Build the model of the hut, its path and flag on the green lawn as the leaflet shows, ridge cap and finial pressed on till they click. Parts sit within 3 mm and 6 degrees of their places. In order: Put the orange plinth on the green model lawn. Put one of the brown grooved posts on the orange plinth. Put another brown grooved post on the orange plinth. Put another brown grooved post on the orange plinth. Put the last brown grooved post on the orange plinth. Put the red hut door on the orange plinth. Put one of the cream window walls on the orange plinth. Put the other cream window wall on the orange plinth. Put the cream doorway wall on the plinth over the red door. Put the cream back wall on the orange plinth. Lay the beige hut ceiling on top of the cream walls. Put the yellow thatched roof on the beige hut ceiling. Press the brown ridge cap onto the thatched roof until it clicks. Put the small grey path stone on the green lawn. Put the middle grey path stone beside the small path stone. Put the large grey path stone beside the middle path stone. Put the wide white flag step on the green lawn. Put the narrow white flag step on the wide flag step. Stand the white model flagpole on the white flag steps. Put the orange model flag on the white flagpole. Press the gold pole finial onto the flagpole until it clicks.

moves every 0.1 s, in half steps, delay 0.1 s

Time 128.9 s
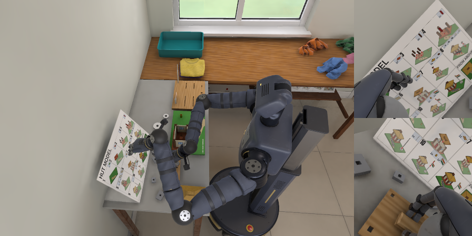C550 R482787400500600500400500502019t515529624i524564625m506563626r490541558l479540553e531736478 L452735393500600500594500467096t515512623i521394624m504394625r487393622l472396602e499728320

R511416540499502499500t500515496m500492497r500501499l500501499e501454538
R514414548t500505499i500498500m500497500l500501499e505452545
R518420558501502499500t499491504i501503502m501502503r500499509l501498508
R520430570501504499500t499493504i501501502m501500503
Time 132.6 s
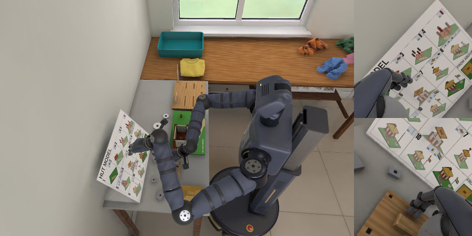C550 R482790402500600500400500506037t515520624i524573625m506573625r490540566l478539559e532738479 L452735393500600500594500467096t515512623i521394624m504394625r487393622l472396602e499728320

hold
hold
Rt500505500i500496500m500496500
Ri500495500m500495500
Rt500505500m500495500
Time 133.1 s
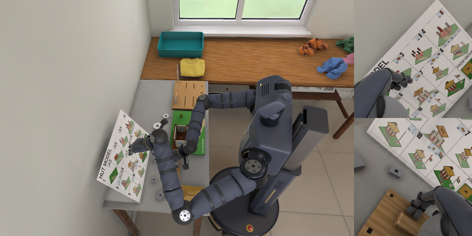C550 R482791402500600500400500506036t515521624i524572625m506572625r490540566l478539559e532739479 L452735393500600500594500467096t515512623i521394624m504394625r487393622l472396602e499728320

Rt500504500i499495500m500495500
Rt500503500i500495500m500495500
Rt500503500i500495500m500495500
Rt500504500i500495500m500495500
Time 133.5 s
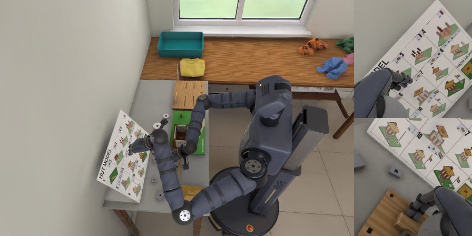C550 R482791402500600500400500506023t515527624i524565625m506565626r490540566l478539559e532739479 L452735393500600500594500467096t515512623i521394624m504394625r487393622l472396602e499728320

Rt500502499i499499499m500499499
Rt500508498i499497499m500497498r500500499l501500499
Rt501513496i499495498m500495497r500500497l501500497
Rt501514496i499494498m500494497
Ri499493498m500493497r500500497l501500497
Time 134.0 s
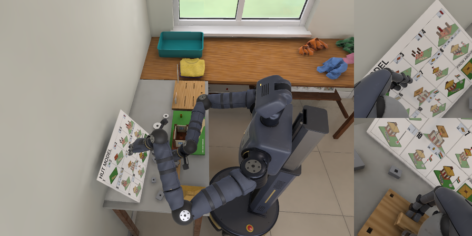C550 R482791402500600500400500506020t515529624i524563625m506563625r490540564l479539557e532739479 L452735393500600500594500467096t515512623i521394624m504394625r487393622l472396602e499728320

Rr500500497l501501497
Rm499493498
Rr500500497l500500498
R500498500r500501497l500500498
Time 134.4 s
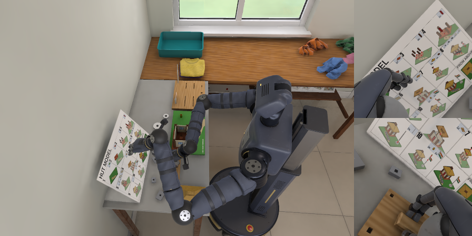C550 R482791402500600500400500506020t516529624i523563625m506563625r490540561l479540554e532739479 L452735393500600500594500467096t515512623i521394624m504394625r487393622l472396602e499728320

R501484501
R504466504
R507444513r499501498l500501499e496468516
R511426520e496456521
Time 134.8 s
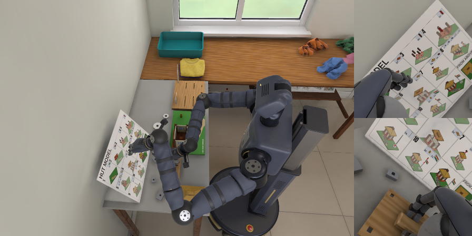C550 R483784404500600500400500506019t516529624i523563625m506563625r490541558l479540552e531735480 L452735393500600500594500467096t515512623i521394624m504394625r487393622l472396602e499728320

R515412530e500454531
R518410538r500501499l500501499e504454538
R521418553501502499500
R523430567
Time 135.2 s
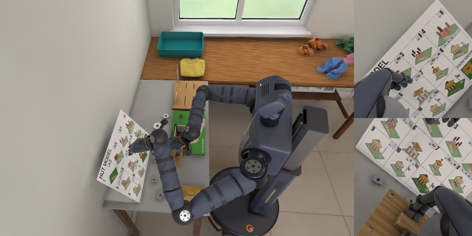C550 R486767410500600500400500506019t516529624i523563625m506563625r490542556l478541551e531727486 L452735393500600500594500467096t515512623i521394624m504394625r487393622l472396602e499728320

R523446581
R524460591
R526476595500502500500e546490584
R523490595e553494583
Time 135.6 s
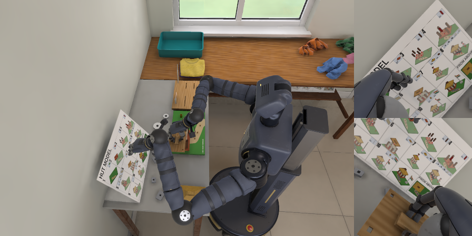C550 R491756429500600500400500507019t516529624i523563625m506563625r490542556l478542551e538722502 L452735394500600500594500467096t515512623i521394624m504394625r487393622l472396602e499728320

R520510587e556508574
R519526574e554516564
R514532548
R505528526
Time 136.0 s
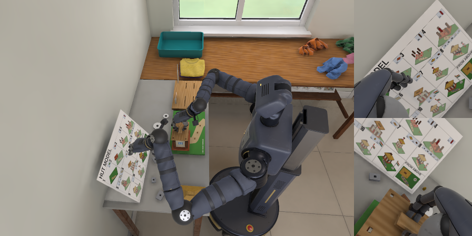C550 R496759447499600500400499508019t516529624i523563625m506563625r490542556l478542551e550723518 L452735394500600500594500467096t515512623i521394624m504394625r487393622l472396602e499728320

R501516510
hold
R501500499
hold
hold
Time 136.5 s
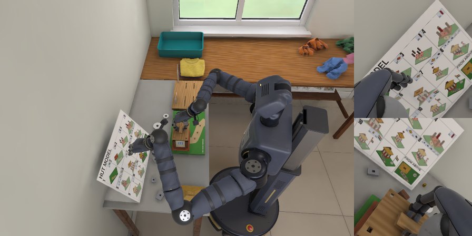C550 R496762448500600500400500508019t516529624i523563625m506563625r490542556l478542551e552725521 L452735394500600500594500467096t515512623i521394624m504394625r487393622l472396602e499728320

R500502500500498500500
R500506500501496501500
R500510500t500513497r500501500
R500512500
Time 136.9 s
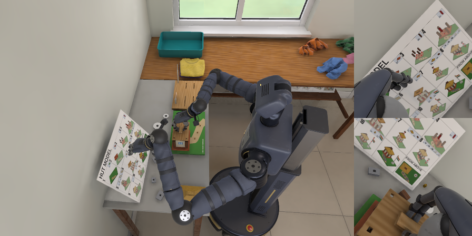C550 R496763448499600501400499506019t516529624i523563625m506563625r490542556l478542551e553726521 L452735393500600500594500467096t515512623i521394624m504394625r487393622l472396602e499728320

R500510500
R500508500
R501510499
R501512499
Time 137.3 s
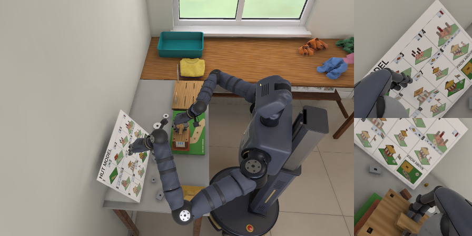C550 R496765448499600501400499506020t515529624i523563625m506563625r490543556l478542551e553727521 L452735393500600500594500467096t515512623i521394624m504394625r487393622l472396602e499728320

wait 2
Rt500510498i500495499m500495498
Rt500503499i500498499m500498499
Rt500499500i500501500m500501500
Rt500498500i500502500m500502500
Rt500497500i500503500m500503500
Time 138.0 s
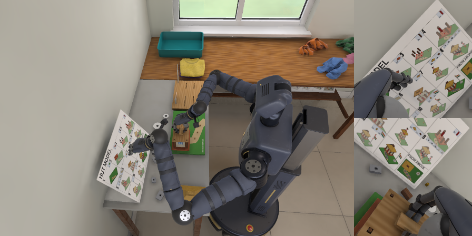C550 R496766448499600501400499506022t515528624i524564625m506564625r490543556l478542551e553728521 L452735394500600500594500467096t515512623i521394624m504394625r487393622l472396602e499728320

Rt500495500i500504500m500504500
Rt500494500i500505500m500505500r500499502l500500503
Rt500494500m500504500r500498506l500499503
R501502501t500495501r500499504l501498506
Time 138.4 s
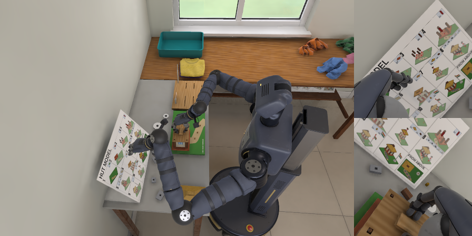C550 R496766448499600501400499506030t515524624i524569625m506569625r490542557l478541552e553728521 L452735393500600500594500467096t515512623i521394624m504394625r487393622l472396602e499728320

Rt500496501l500499504
R500500500r500500502
R500486500l500500502
R500470500r500500502
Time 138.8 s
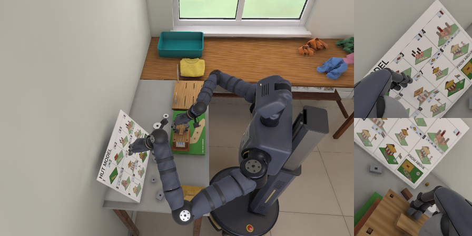C550 R496766448499600501400499506035t515521625i524570625m506570625r490541562l478540557e553728521 L452735393500600500594500467096t515512623i521394624m504394625r487393622l472396602e499728320

R500470497500490500500t500502500r500500502
R501480493500480500500t500503500r500500502l501500501
R504488482500472500500
R507490465499466501500t500505500i500497500m500496500r500499502l500499501
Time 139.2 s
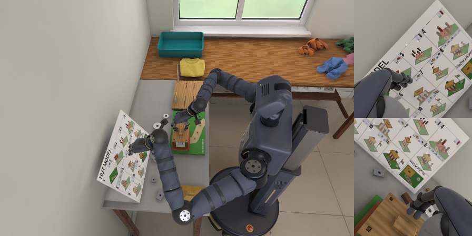C550 R497761447499600501400499496034t515522625i524570625m506570625r490541564l479540559e553725522 L452735393500600500594500467096t515512623i521394624m504394625r487393622l472396602e499728320

R508492448500464500500t500505499i500499500m500498499
R509494435499462499500t501509498i499496500m500496499r500500499l500500499e476492476
R509494427499462499500t500502499i500499500m500499500r500500501l501500500
R511496420500464500500t500505499i500497500m500497500r500500499l501500499
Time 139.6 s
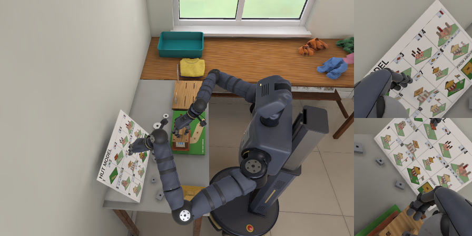C550 R498759435500600500405500468024t516529623i523567625m506567625r490541565l478539559e550725519 L452735393500600500594500467096t515512623i521394624m504394625r487393622l472396602e499728320

R512498410500464500500t500499500i500499500m500501500r500500501l500500501
R512498404500464500500t500505499i500497499m500498499r500500499l500500499
R513498398499462501500t500497501i500501500m500501500r500500501l500500501
R513500398497462500500m500500501
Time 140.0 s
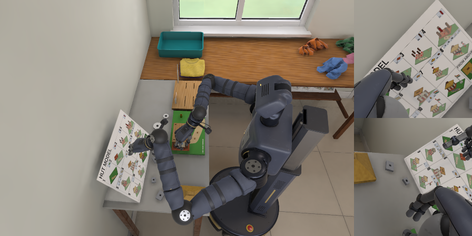C550 R501758411499600501420500440019t515531623i523565625m506566624r490540565l479539559e539725504 L452735393500600500594500467096t515512623i521394624m504394625r487393622l472396602e499728320

R513502398499464499500
R513502398500464500500e466494422
R513502398500464500500
R513506401499464501500e475486423
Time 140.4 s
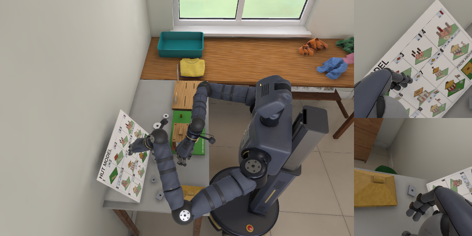C550 R504759389500600501440501420024t515527624i524567625m506566625r490540566l479539560e531724486 L452735393500600500594500467096t515512623i521394624m504394625r487393622l472396602e499728320

R511510405497462500500e480460428
R510512412499462499500e485462433
R508516422500464500500e490492429
R508524431499464501500
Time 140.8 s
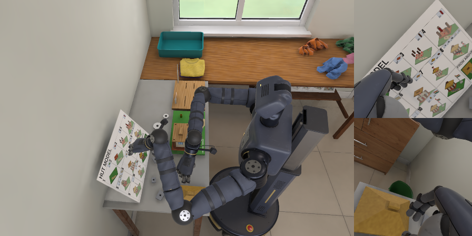C550 R506761371501600501463501407024t515527624i524567625m506566625r490540566l479539560e528718474 L452735393500600500594500467096t515512623i521394624m504394625r487393622l472396602e499728320

R506532444499466501500
R505534456499468501500
R503532475499476499500
R503528489499488499500
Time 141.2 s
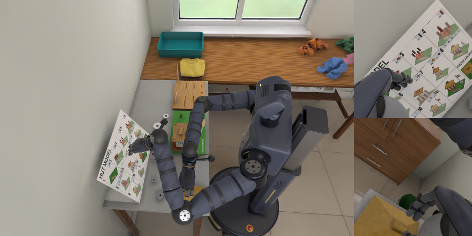C550 R507769359501600501489501401024t515527624i524567625m506566625r490540566l479539560e528726459 L452735393500600500594500467096t515512623i521394624m504394625r487393622l472396602e499728320

R500516497499496501500
hold
hold
hold
R501506501
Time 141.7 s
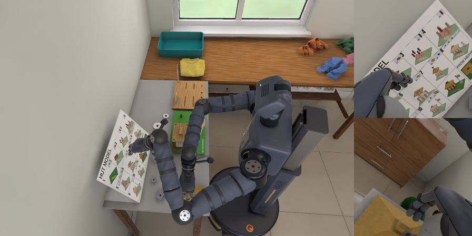C550 R507771358500600500491500400024t515527624i524567625m506566625r490540566l479539560e528727459 L452735394500600500594500467096t515512623i521394624m504394625r487393622l472396602e499728320

R501514501
R501518501
R500518500
R500516500
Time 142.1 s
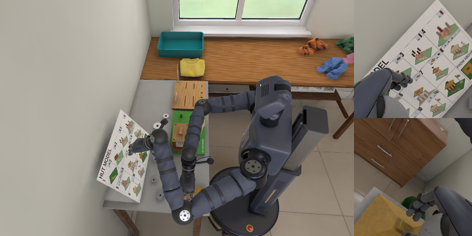C550 R507774358500600500491500400024t515527624i524567625m506566625r490540566l479539560e528729459 L452735393500600500594500467096t515512623i521394624m504394625r487393622l472396602e499728320

R500512500
hold
hold
Rt500504500i500497500m500496500
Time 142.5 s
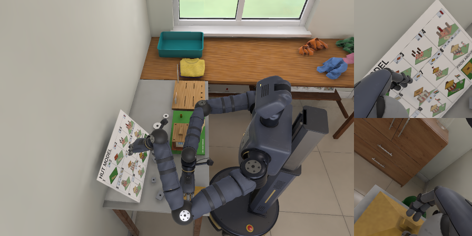C550 R507776358500600500491500400024t515527624i524567625m506566625r490540566l479539560e528730459 L452735393500600500594500467096t515512623i521394624m504394625r487393622l472396602e499728320

Ri500496500m500495500
Rt500504500i500496500m500495500
Rt500504500i500496500m500495500
Ri500496500m500495500
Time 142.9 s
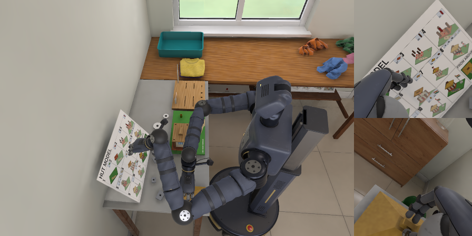C550 R507776358500600500491500400015t515532624i524562625m506561626r490540566l479539560e528730459 L452735393500600500594500467096t515512623i521394624m504394625r487393622l472396602e499728320

Rt500504500i500496500m500495500
Rt500499500i500495500m500494500
Ri500495500m500499499
Ri500495500m500500499
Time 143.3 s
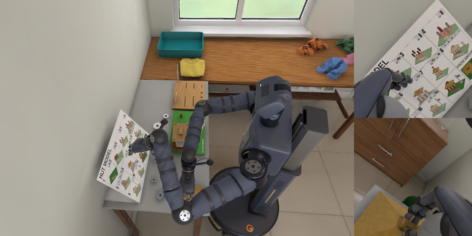C550 R507776358500600500491500400010t515532625i524558625m506557626r490540566l479539560e528730459 L452735393500600500594500467096t515512623i521394624m504394625r487393622l472396602e499728320

Ri500495500
Rt500505499i500499499m500496499
Rt500511497i499497498m500494498r500500498l500500498
Rt501516495i498495497m500492497r500500497l501500497
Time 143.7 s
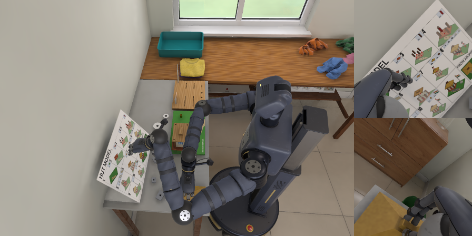C550 R507776358500600500491500400009t515531624i524555626m506556625r490540566l479539560e528730459 L452735393500600500594500467096t515512623i521394624m504394625r487393622l472396602e499728320

Ri498494497
Rr500500497l501501497
Rr500500497
Rm499493497l500500498
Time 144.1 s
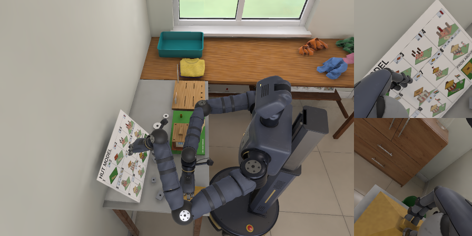C550 R507776358500600500491500400008t515533624i523556625m507555625r490540562l479540556e528730459 L452735393500600500594500467096t515512623i521394624m504394625r487393622l472396602e499728320

Rr500500497l500500498
hold
R501498501r500501497l500501498
R501486504500502500500
R501470513500506500500
